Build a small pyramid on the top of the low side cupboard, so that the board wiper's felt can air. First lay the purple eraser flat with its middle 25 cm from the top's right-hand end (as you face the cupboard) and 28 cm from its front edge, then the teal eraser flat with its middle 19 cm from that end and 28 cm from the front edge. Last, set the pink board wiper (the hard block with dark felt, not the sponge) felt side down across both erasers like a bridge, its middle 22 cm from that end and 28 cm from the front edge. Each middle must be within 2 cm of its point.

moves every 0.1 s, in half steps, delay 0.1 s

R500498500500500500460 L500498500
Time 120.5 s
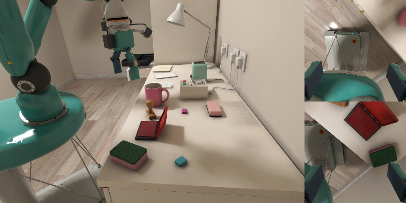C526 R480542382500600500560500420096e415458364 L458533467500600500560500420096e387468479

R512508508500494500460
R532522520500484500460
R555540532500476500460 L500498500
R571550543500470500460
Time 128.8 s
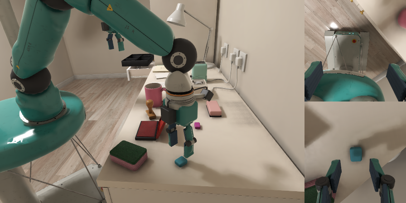C526 R516580342500600500557500418046e457483356 L458533467500600500560500420096e387468479

R502516499
R502534499500498500500
R502540499
R502536499
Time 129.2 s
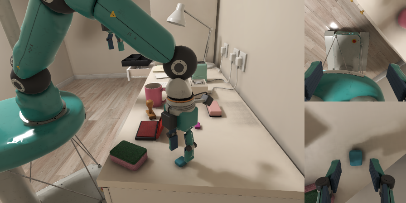C526 R516585342500600500558500419046e458485356 L458533467500600500560500420096e387468479

R499528498
R499520498
hold
hold
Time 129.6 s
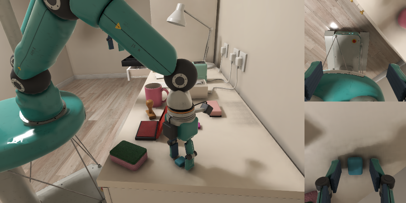C526 R516591342500600500558500419046e461488355 L458533467500600500560500420096e387468479

hold
R498498501500500500468
hold
hold
hold
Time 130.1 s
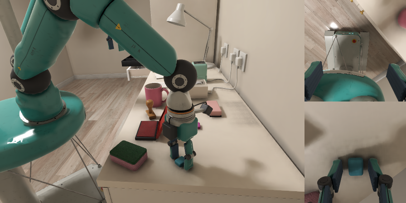C526 R516591342500600500558500419037e461488355 L458533467500600500560500420096e387468479

R499498498
hold
hold
hold
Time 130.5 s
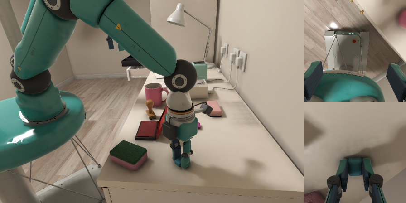C526 R516591342500600500558500419021e461488355 L458533467500600500560500420096e387468479

R505474506500496500500
R511450517500492500500
R530446543500486500500
R549458569500478500500
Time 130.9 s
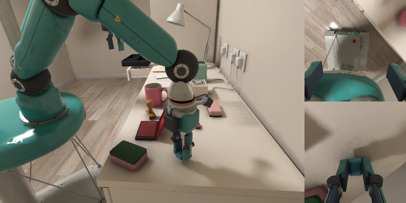C526 R518584344500600500561500421021e460486356 L458533467500600500560500420096e387468479

R560480585501474502500
R560498588501476502500
R551516577500478500500
R542528561502480499500
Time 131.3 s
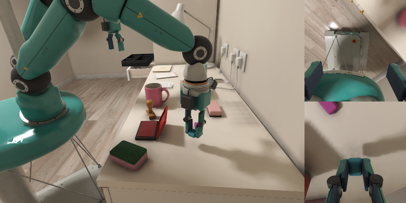C526 R530582362499600500574501433021e466489364 L458533467500600500560500420096e387468479

R526536538502488499500
R512538518
R504526505
R500514500
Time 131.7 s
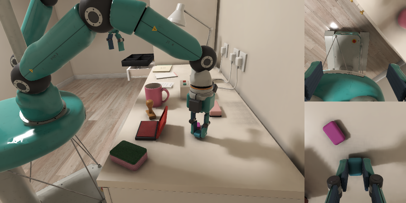C526 R535589369499600500579501439021e472496368 L458533467500600500560500420096e387468479

hold
R499500498500500500519
hold
hold
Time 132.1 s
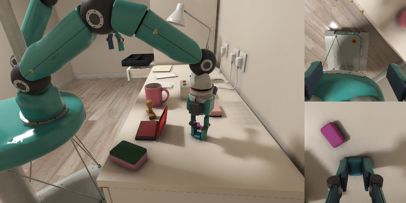C526 R535591369499600500579501439024e473497368 L458533467500600500560500420096e387468479

hold
hold
hold
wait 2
R501470504
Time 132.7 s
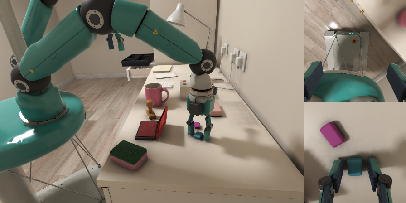C526 R535591369499600500579501439041e473498368 L458533467500600500560500420096e387468479

R506442511499498498500
R519430533502488496500
R531436557503476495527
R545458577504468492500
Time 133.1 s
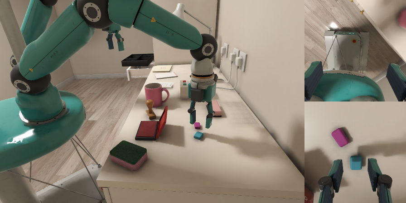C526 R538580374501600501583499444041e471494370 L458533467500600500560500420096e387468479

R551480587502466490500
R555494592502466490500
R554496591505468491500
R550500586505470491500
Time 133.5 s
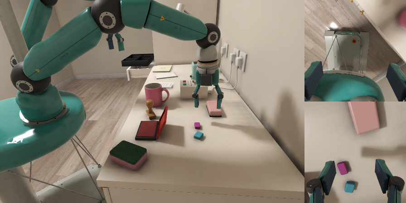C526 R549576393507600504594495466067e475498380 L458533467500600500560500420096e387468479

R545502577504472492500
R536508563504476492500
R527512545502482493500
R513508523502490496500
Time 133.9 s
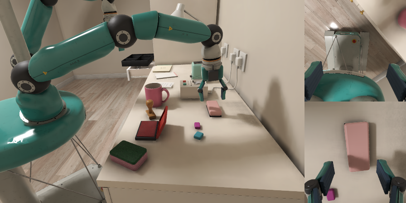C526 R558578408511599508598490484068e481509390 L458533467500600500560500420096e387468479

hold
hold
hold
R504516502
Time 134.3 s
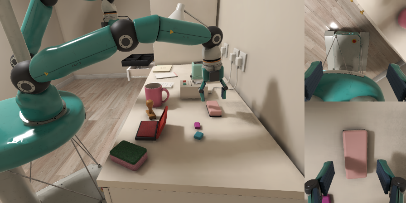C526 R559578410512599509599489487068e482513392 L458533467500600500560500420096e387468479

R508534504
R508544504
R506538501
R500528500
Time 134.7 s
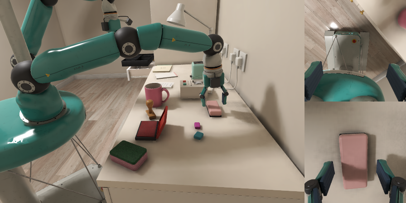C526 R561586411512599509599489487068e483518393 L458533467500600500560500420096e387468479

R499520498
R499510498
hold
hold
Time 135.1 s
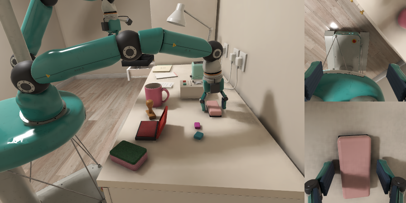C526 R561590411512599509599489487068e484520393 L458533467500600500560500420096e387468479

R500496500500500500468
hold
hold
hold
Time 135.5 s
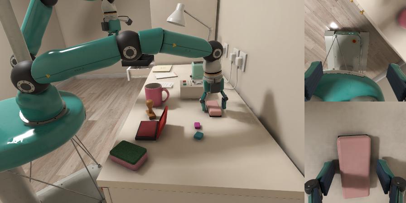C526 R561590411512599509599489487064e484521393 L458533467500600500560500420096e387468479

R499496498
hold
hold
hold
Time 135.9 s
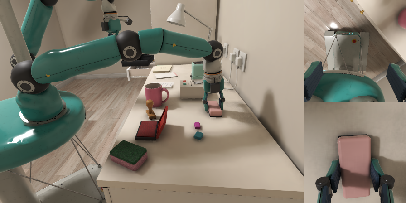C526 R561590411512599509599489487045e484520393 L458533467500600500560500420096e387468479

R497470497
R492444491
R476430468
R457436442
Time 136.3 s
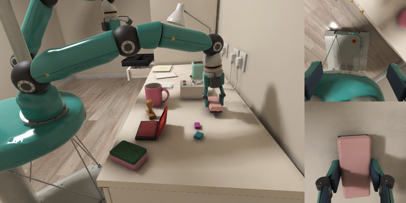C526 R560583409512599509599489487045e483516392 L458533467500600500560500420096e387468479

R442456420501502502500
R435478414
R434496410
R435506411
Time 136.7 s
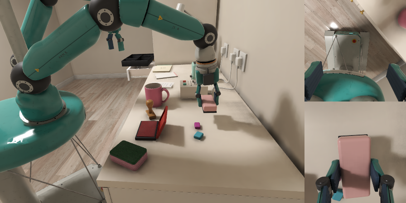C526 R548575393512599510598489486045e474496379 L458533467500600500560500420096e387468479

R442520423
R456532440
R474540465
R489540483
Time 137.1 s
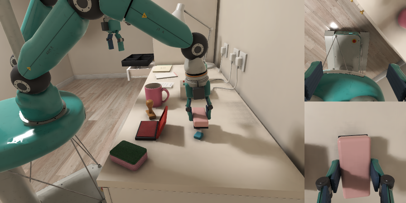C526 R537581378512599510598490486045e467489369 L458533467500600500560500420096e387468479

R496528495
R499514498
hold
R498500501
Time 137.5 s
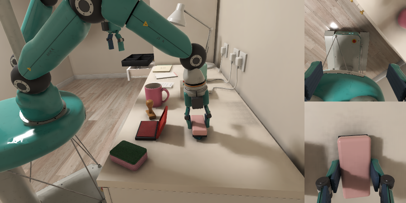C526 R536587376512599509598490486045e468491368 L458533467500600500560500420096e387468479

hold
hold
R499498498500500500519
hold
hold
